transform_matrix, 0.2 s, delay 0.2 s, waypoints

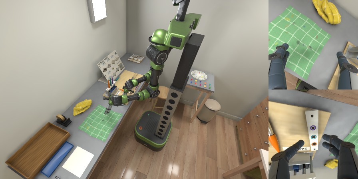R 380 213 870, 26 22 -94, -36 92 11, 49, tips 0 -34 145, 12 33 147, -12 32 147. L 400 461 950, 47 16 -87, 54 -83 13, 126, tips 0 75 145, 12 -74 147, -12 -74 147. Base. Camera -166 1011 1906, 33 -64 -69, -87 -50 4
right matrix: -0.894 -0.365 0.261 0.380 -0.314 0.925 0.216 0.213 -0.320 0.111 -0.941 0.870; gripper: 0.049; thumb: 0.000 -0.034 0.145; index: 0.012 0.033 0.147; middle: -0.012 0.032 0.147
left matrix: 0.700 0.537 0.471 0.400 0.529 -0.833 0.164 0.461 0.480 0.135 -0.867 0.950; gripper: 0.126; thumb: 0.000 0.075 0.145; index: 0.012 -0.074 0.147; middle: -0.012 -0.074 0.147
base: 0.000 0.000 0.000

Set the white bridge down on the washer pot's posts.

right matrix: -0.913 -0.338 0.229 0.394 -0.328 0.941 0.081 0.226 -0.243 -0.002 -0.970 0.835; gripper: 0.043; thumb: 0.000 -0.030 0.145; index: 0.012 0.030 0.147; middle: -0.012 0.029 0.147
left matrix: 0.703 0.526 0.479 0.400 0.518 -0.840 0.162 0.461 0.487 0.134 -0.863 0.950
